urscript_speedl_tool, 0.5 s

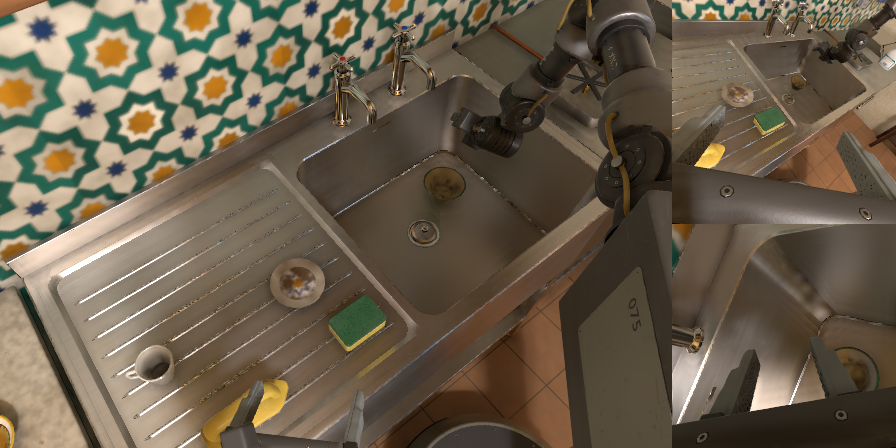R 315 935 922, -11 61 79, 87 44 -22, 50. L -34 621 174, 20 46 86, 98 -16 -14, 110. Camera 1851, 0 83 56, 100 0 0

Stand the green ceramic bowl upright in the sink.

speedl(in_tool([0.001, -0.002, 0.000, 0.00, 0.00, 0.00]), a=5) # right
rq_move(138) # right
speedl(in_tool([0.000, 0.000, 0.000, 0.00, 0.00, 0.00]), a=5) # left
rq_move(0) # left
